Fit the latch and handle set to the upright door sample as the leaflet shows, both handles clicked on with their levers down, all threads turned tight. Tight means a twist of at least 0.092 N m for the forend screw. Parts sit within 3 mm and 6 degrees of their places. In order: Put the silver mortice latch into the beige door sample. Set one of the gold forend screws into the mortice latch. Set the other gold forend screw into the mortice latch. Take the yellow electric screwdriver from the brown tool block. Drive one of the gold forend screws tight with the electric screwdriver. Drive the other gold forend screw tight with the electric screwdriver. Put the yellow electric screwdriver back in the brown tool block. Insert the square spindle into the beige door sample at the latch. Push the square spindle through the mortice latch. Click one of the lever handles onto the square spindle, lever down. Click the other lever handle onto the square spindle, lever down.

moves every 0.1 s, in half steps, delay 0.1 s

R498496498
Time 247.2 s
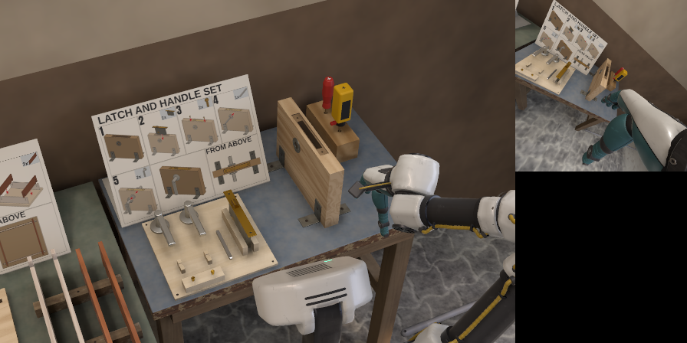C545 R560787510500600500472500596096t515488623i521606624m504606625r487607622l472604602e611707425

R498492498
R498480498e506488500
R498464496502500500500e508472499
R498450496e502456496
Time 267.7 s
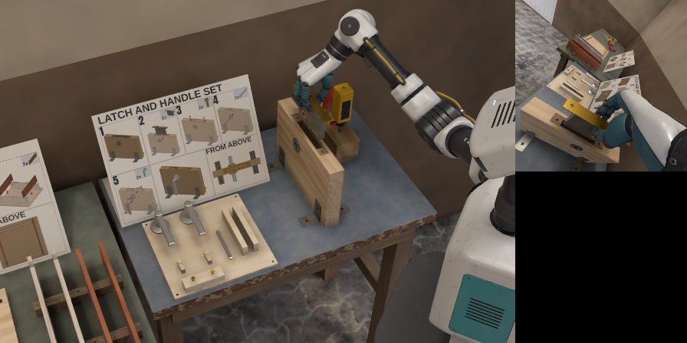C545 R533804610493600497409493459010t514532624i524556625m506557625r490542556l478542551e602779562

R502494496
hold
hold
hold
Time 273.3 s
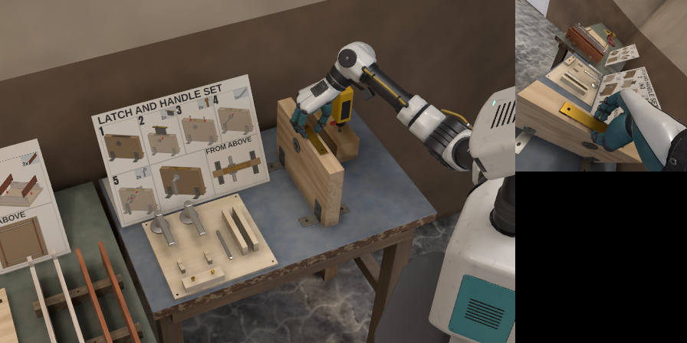C545 R533822609491600500408491463033t515521624i524569625m506570625r490542559l478540553e608787559

Rt500502500m500501500r500500504l500499502
Rr500500502l500500502
Ri500499500r500500502
hold
Rr500500502l500500502
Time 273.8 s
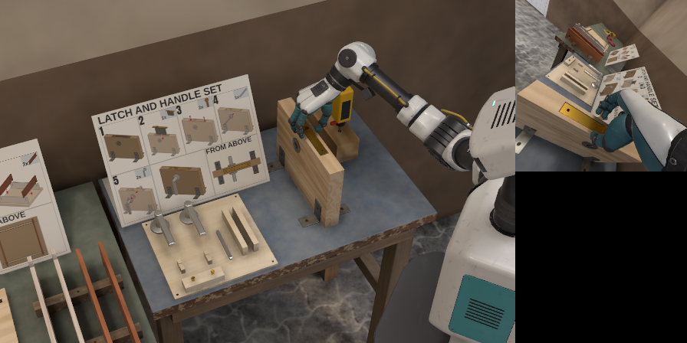C545 R533823609491600500408491463033t515523624i524571625m506571625r490541564l478540557e608787559

R500490496r500499501
R500484496r500499501
R502478498
R502476498l501499501
R502478496
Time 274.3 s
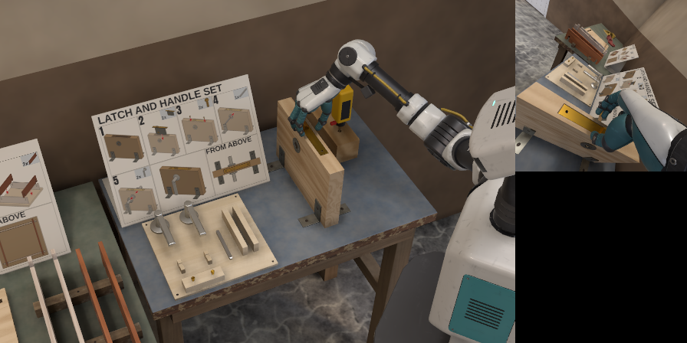C545 R533820609491600500408491463033t515523624i524571625m506571625r490540566l478540559e608786560

R502484496
R502490496
hold
hold
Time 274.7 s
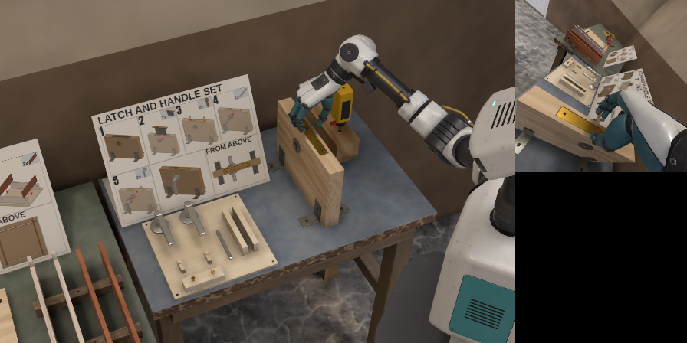C545 R533817609491600500408491463033t515523624i524571625m506571625r490540566l479539560e608785560

hold
Rt500498501i499503501m500497499
Rt500488502i498514502m499485490
Rt500476501i495526501m499474471
Rt501471498i494527498m500479460
Rt501477497i494520496m501490464
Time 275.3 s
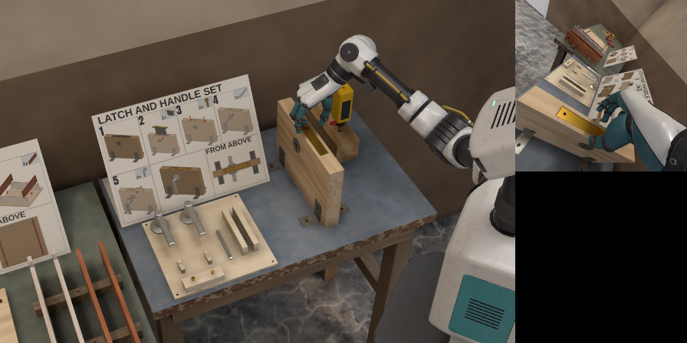C545 R533817609491600500408491463049t515506626i520592627m505548604r490540566l479539560e608785560

Ri496510497m501497482
Rt500495499m500498493
Rm500500496
R500496496t500503501i500494502m500501497
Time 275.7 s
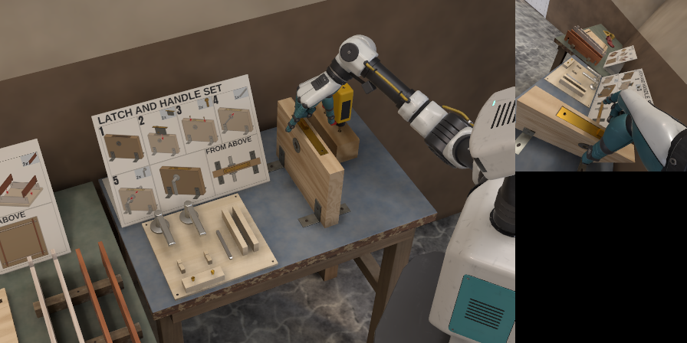C545 R533817609491600500408491463071t515488623i515606624m506542577r490540566l479539560e608785560

R489488487500498500500t500511501i500483500
R476476474502496498500t500511501
R458466455502496498500t500511500i500489494
R443460442500496498500t500509496i501488483
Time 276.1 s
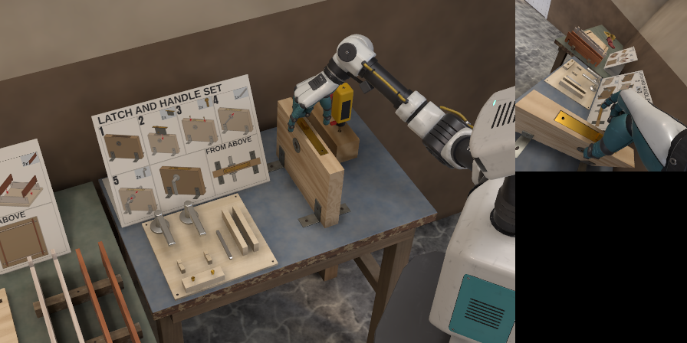C545 R530815606491600500408492461052t516499625i515589624m506543574r490540566l479539560e605787559

R435472433500494498500t500511489i501489485
R428490427500494498500t500512483i501491490
R430516427500494498500t501510486i501490497
R435534431500494498500t501512492i501488499
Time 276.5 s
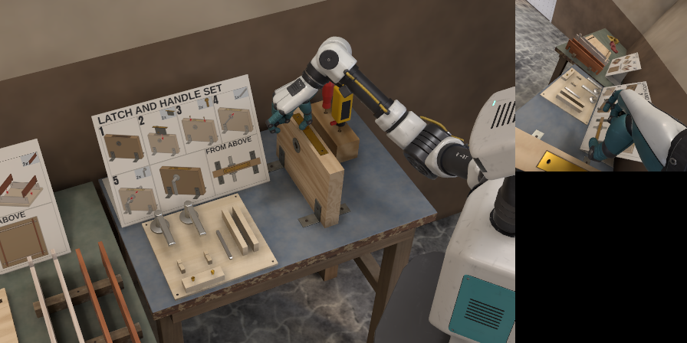C545 R515811591493600500410493458030t516514611i517575608m506543574r490540566l479539560e591792551

R441546432t501510498i501490500
R441550432500496500500t501511499i501495500
R441552432498494500500i500497500
R439552432498494498500t500505500
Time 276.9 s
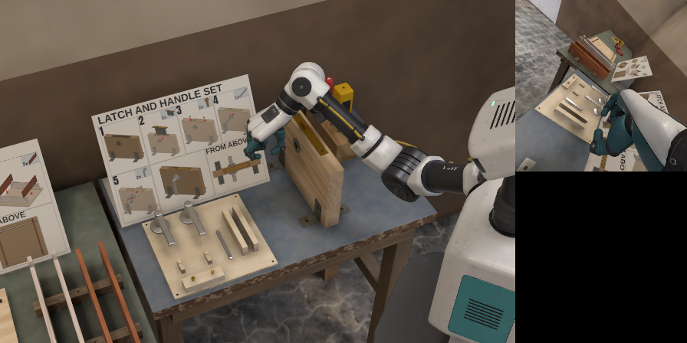C545 R501822577494600499411494454012t517527606i518564608m506543574r490540566l479539560e580798540

R439550434500496498500t499498499i500496498l500500499
R439552432500496500500t500497500i500499500l500501500
R443550432500496500500t500501499i500497499l500500499
R445552430500496500500t501510497i501492497m500500497r500500498l500500498
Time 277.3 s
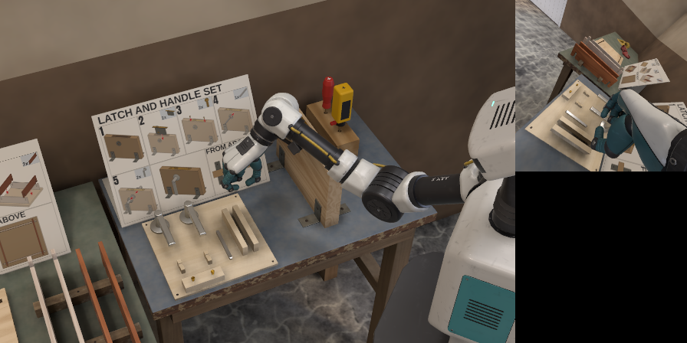C545 R488835563495600497413494451010t517527606i518562607m506543574r490540566l479539559e569800528

R452552425500496500500t500503500i500501500m500501500r500500501l500499500
R462552421m500500501r500500501l500500501
R472552418502498502500i499505502
R477552415t500499501
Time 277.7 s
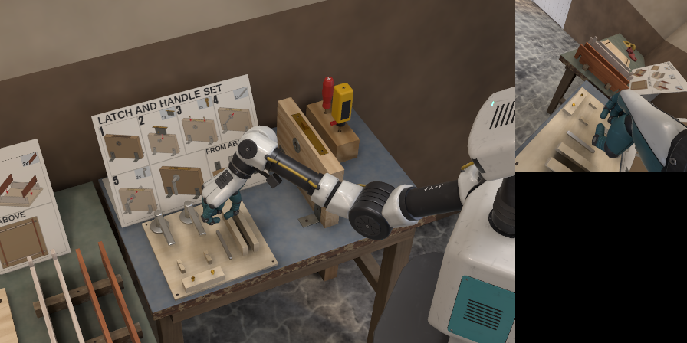C545 R478847547496600496414495449006t517532606i518561607m506544574r490540566l478539559e564802516

R482550423
R487544439
R493536462500498500500
R499530484
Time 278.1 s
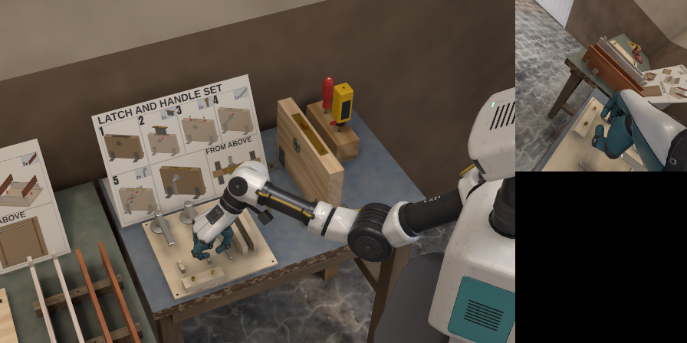C545 R474858532495600497415494448007t517531606i518562607m506543574r490540566l478539560e562804507

R500516498
hold
hold
R502496496
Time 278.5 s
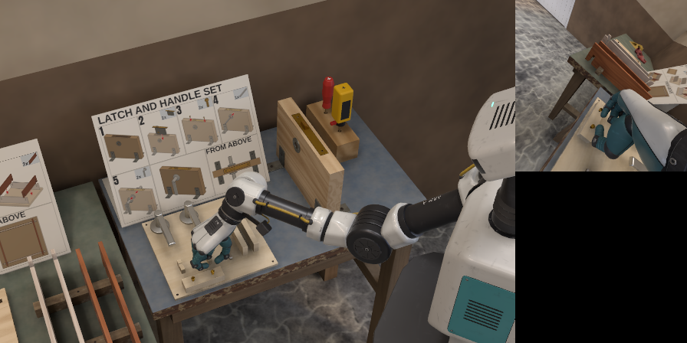C545 R474861531495600497415494448007t517531606i518562607m506543574r490540566l478539560e562804508

hold
hold
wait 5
R500498500
hold
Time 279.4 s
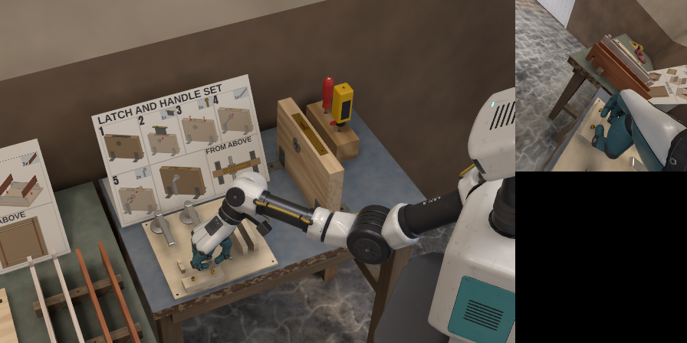C545 R474862531495600497415494448007t517531606i518562607m506543574r490540566l478539560e562804508

hold
hold
R502514500
R502532500500502502500
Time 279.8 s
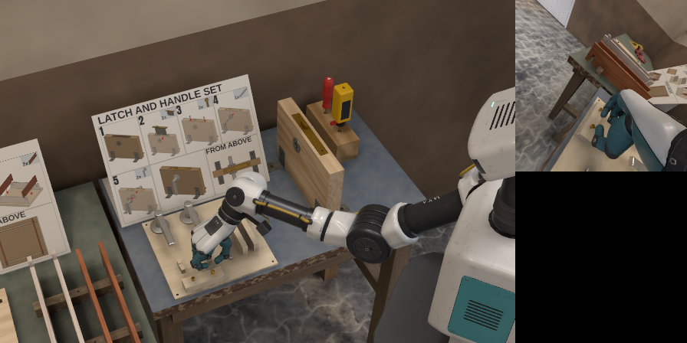C545 R474863532495600497415494448007t517531606i518562607m506543574r490540566l478539560e562803508

R500532500
R500520498
R502508498
hold
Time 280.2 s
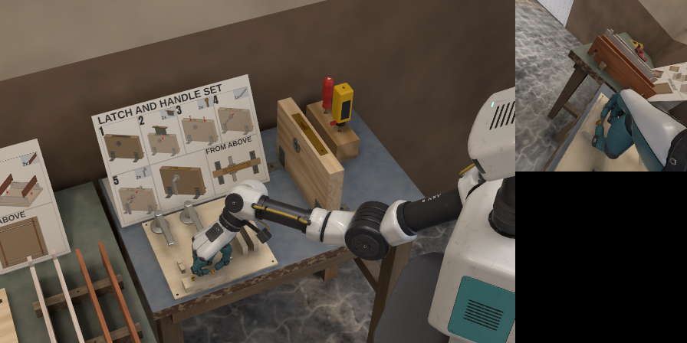C545 R474869532495600497414494449007t517531606i518562607m506543574r490540566l478539560e561803509

hold
hold
Rt500505500i500496500
hold
Ri500495500
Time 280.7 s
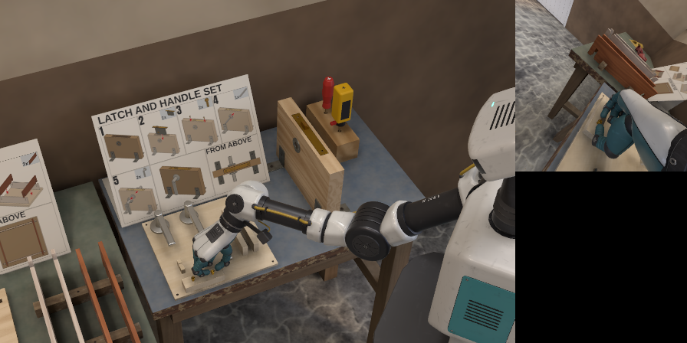C545 R474869532495600497414494449002t517535606i518560608m506543574r490540566l478539560e561803509

Rt500502500i500495500
Ri500495500
Rt500497500i500498500
Rt500499499i500499499m500500499r500500499l501500499
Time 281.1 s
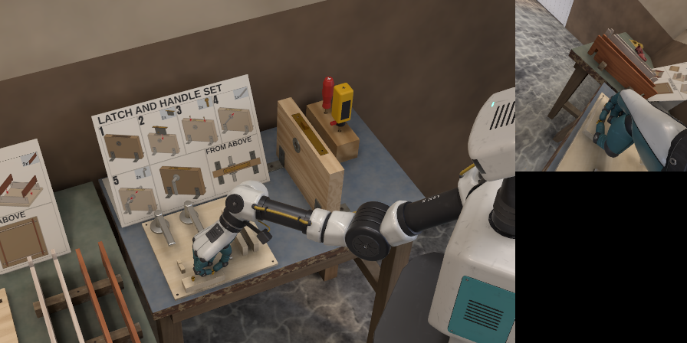C545 R474869532494600497414494449000t517535607i519555608m506543574r490540566l478539560e561803509

Rm500500497r500500497l501500498
Rt500502499i500498499
Rm500500497r500500497l500500498
Rr500501498l500501498
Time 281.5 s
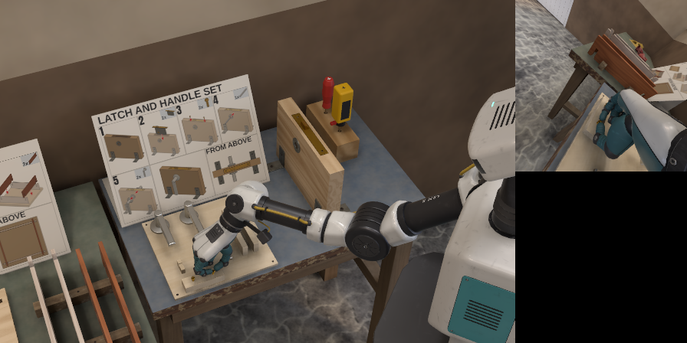C545 R474869532494600497414494449000t517535606i519554607m506543571r490540563l479539557e561803509

hold
hold
Rt500502500m500500499r500500499
hold
hold
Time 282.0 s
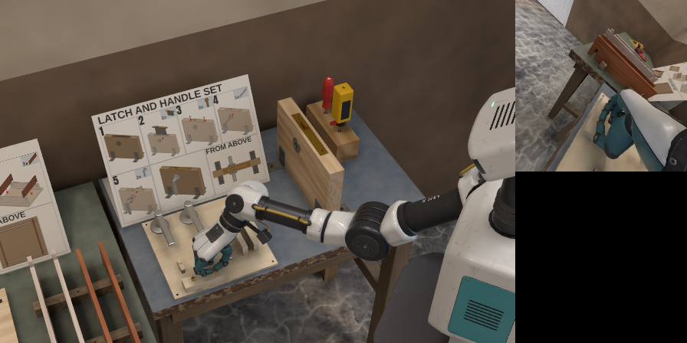C545 R474869532495600497414494449000t517536606i519555608m506543569r490541562l479540556e561803509

R500478498
R500458500
R506446520
R515446545500502498500
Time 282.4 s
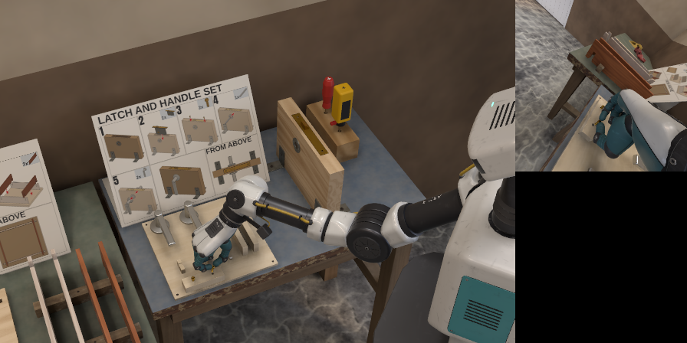C545 R474862534494600497414494449000t517536606i519555608m506543569r490541562l479540556e563804509

R523446568498504496500
R528446582498506496500
R538446581498510498500
R550446574498514498500
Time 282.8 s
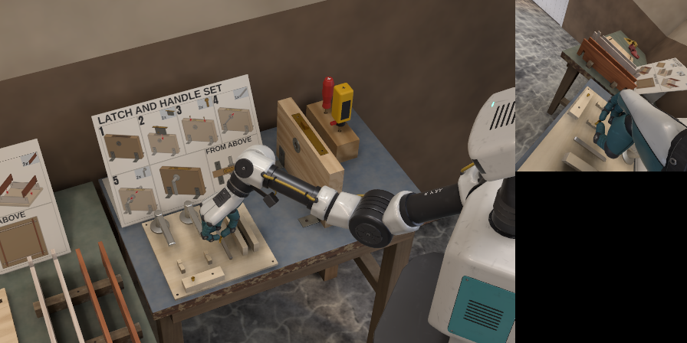C545 R480851550496600496412495453000t517536606i519555608m506543569r490541562l479540556e566802520

R563448563500518498500
R571448557500522500500
R576450552500524500500
R576450552500524500500
